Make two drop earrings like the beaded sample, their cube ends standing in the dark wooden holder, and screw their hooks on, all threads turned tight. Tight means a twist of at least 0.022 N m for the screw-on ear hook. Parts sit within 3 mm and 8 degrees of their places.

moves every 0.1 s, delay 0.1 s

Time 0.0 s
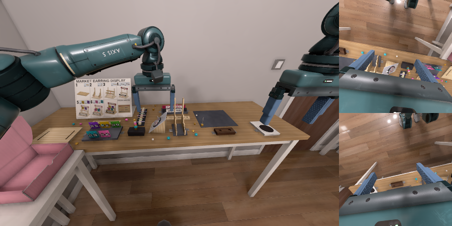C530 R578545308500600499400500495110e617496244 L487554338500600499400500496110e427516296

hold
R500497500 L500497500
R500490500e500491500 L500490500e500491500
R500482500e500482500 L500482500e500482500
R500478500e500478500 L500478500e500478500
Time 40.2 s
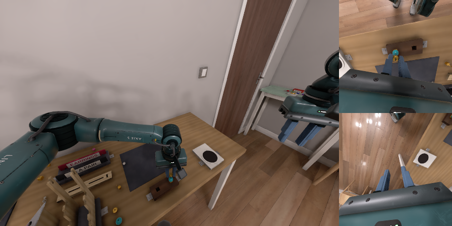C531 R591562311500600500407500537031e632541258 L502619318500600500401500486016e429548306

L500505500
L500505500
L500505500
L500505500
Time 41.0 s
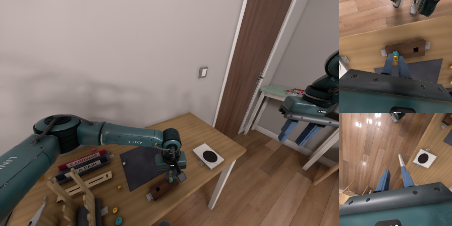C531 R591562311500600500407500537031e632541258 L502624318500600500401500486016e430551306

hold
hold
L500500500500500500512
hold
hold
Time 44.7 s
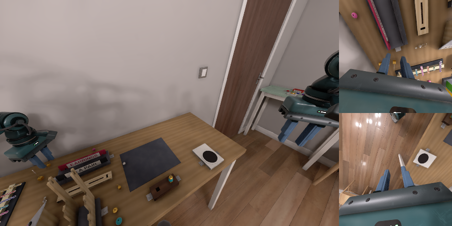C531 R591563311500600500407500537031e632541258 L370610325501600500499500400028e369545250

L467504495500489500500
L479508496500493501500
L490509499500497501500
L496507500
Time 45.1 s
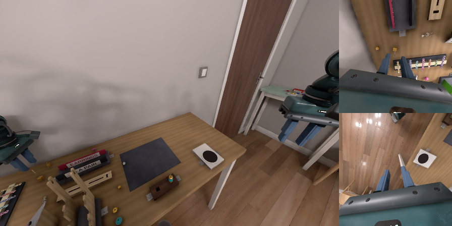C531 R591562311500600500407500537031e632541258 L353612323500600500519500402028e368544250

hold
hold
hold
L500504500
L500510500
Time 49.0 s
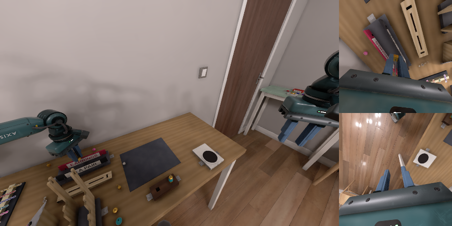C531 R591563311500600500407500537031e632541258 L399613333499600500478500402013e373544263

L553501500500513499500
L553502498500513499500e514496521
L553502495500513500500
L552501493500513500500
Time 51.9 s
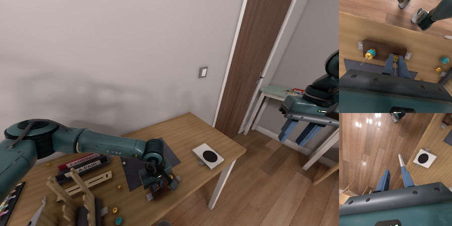C531 R591562311500600500407500537031e632541258 L489627309500600500415500448013e417552302

hold
L500501499
L500502499
L500503500
L500503500
L500504500
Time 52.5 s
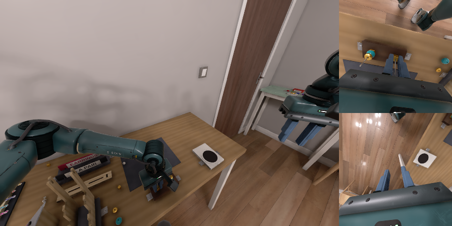C531 R591562311500600500407500537031e632541258 L489628309500600500415500448013e417552302

L500504500
L500504500
L500504500
L500503500
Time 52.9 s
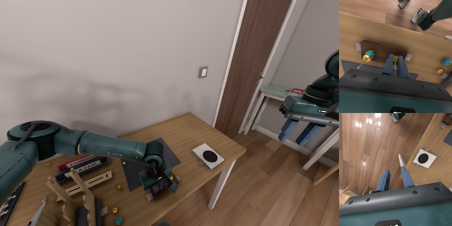C531 R591562311500600500407500537031e632541258 L489630309500600500415500448013e417553302

hold
hold
L500501500500500500513
hold
hold
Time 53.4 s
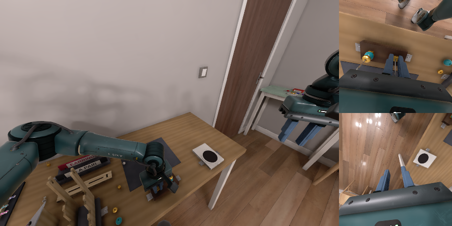C531 R591562311500600500407500537031e632541258 L489630309500600500415500448015e417553302

hold
L499497500
L499492500
L500482500
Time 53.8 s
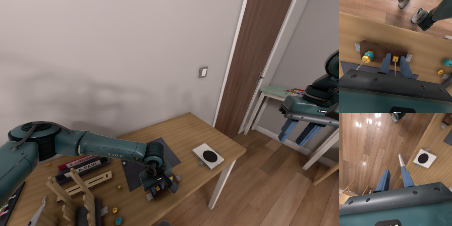C531 R591562311500600500407500537031e632541258 L489630309500600500415500448026e417553302

L500470500
L499464501
L497465501
L490473505500500500503e490483496
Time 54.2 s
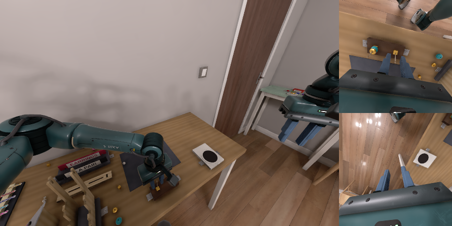C531 R591562311500600500407500537031e632541258 L489618309500600500415500448026e415547302

Re500499499 L481484511e484487493
L470493517501500501500
L460500522502500501500
L454501526502500501500
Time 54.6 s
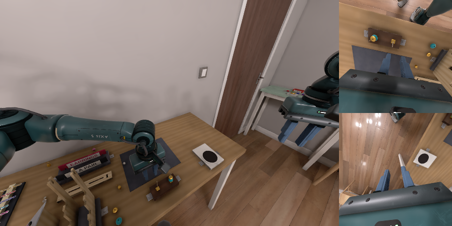C531 R591563311500600500407500537031e632541258 L483611313500600501415500448026e408542299

L452503526502500502500
L452503526502500502500
L453502527502500501500
L453502527502500501500
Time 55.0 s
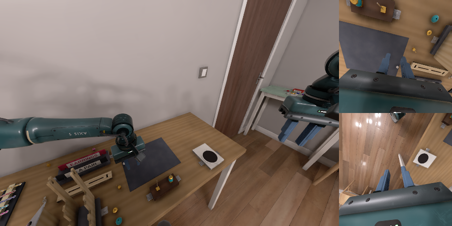C531 R591562311500600500407500537031e632541258 L460612325498600504415500448029e395542290

L452503526502500502500
L452503526502500502500e486499486
L452502527502500502500e488498487
L452502527503500501500e491500490
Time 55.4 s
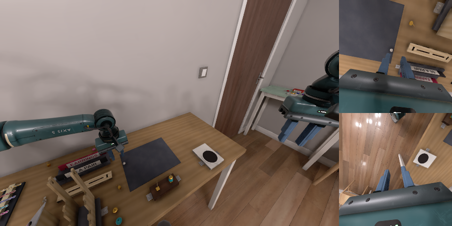C531 R591562311500600500407500537031e632541257 L439613337496600507415500448029e387543283

L453502526503500501500
L453502526502500502500
L453503526502500502500
L453502527
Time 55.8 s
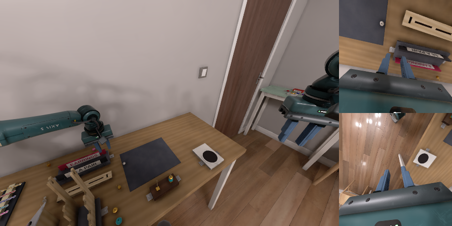C531 R591562311500600500407500537031e632541258 L418614348494599510414500448029e384543279

L453502527502499501500
L457506525503500502500
L463512521503500502500
L473519515
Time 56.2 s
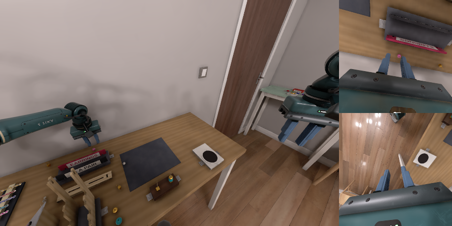C531 R591562311500600500407500537031e632541258 L397615360492599513415500448029e385546281

L484523510
L493522505
L498515502
L500508501
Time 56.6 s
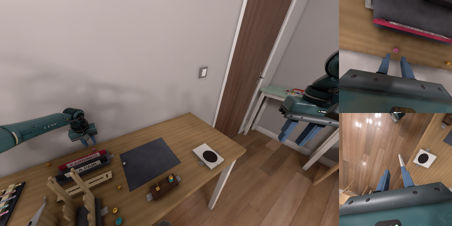C531 R591562311500600500407500537031e632541258 L389623364492599514415500448029e388551284

hold
L500501500
hold
hold
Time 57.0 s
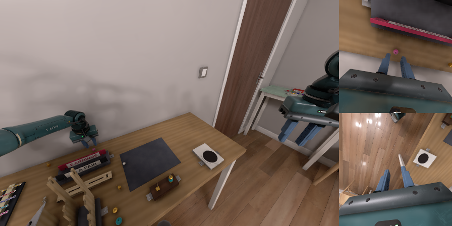C531 R591562311500600500407500537031e632541258 L389627365491599514415500448029e389552284

L500504500
L500510500
L500516501
L499518502
L499514501
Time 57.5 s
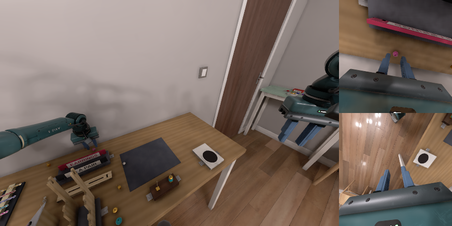C531 R591562311500600500407500537031e632541258 L389631365491599514415500448029e389554285

L500509500
L500504501
hold
hold
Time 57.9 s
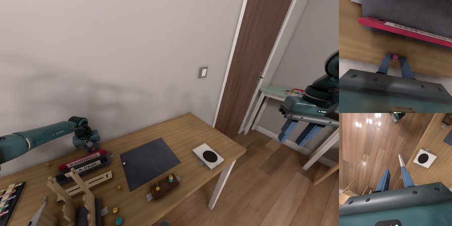C531 R591562311500600500407500537031e632541258 L389635365491599514415500448029e391556286

hold
L500500499500500500482
hold
hold
hold
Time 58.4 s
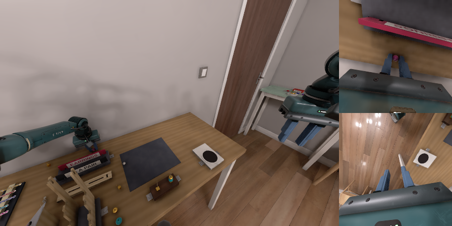C531 R591562311500600500407500537031e632541258 L389635365492599514415500448015e391556286

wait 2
L500497500
L500492500
L500482500
L501470500
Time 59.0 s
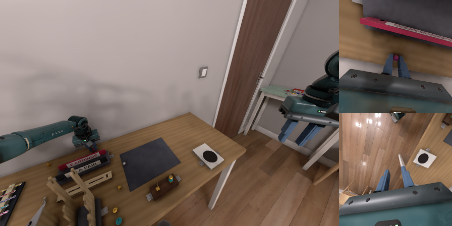C531 R591562311500600500407500537031e632541258 L389634365491599514415500448014e390555285

L507463499e493480495
L516463497e494479496
L527469494e495482496
L538479491
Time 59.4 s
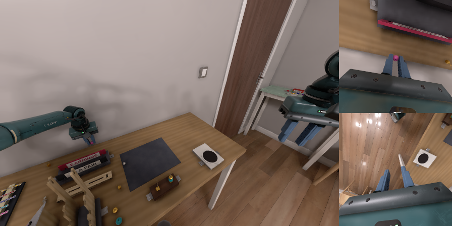C531 R591562311500600500407500537031e632541258 L392619365491599515415500448014e387548283

L546488489
L550494489
L552497489500500500500
L552498489
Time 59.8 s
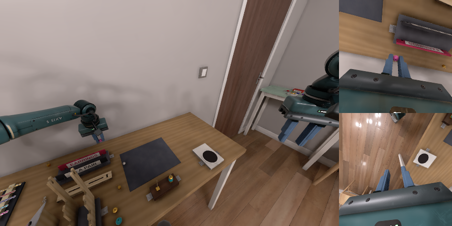C531 R591562311500600500407500537031e632541258 L411612360491599514415500448014e387543284

L553498489
L553498489
L552498489e519496516
Re500500500 L552498489e522494517
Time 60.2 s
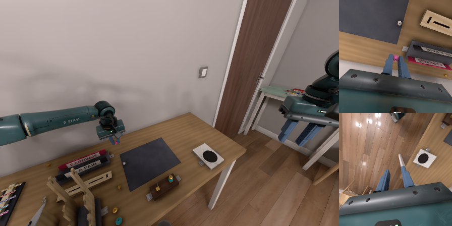C531 R591562311500600500407500537031e632541258 L434611355491599515415500448014e393543289

L551498489
L551498488
L550497489
L547498490
